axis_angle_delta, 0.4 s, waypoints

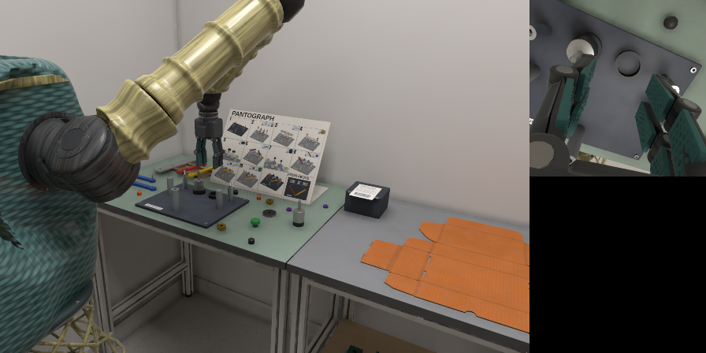R 676 -91 139, 1 0 -100, 0 -100 0, 51. Base. Camera -446 -786 563, 86 37 -34, 41 -91 3

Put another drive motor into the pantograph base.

position: -2.5 -16.3 -0.4; rotation: -0.37 0.93 -0.05 0.5
base: 0.0 0.0 0.0
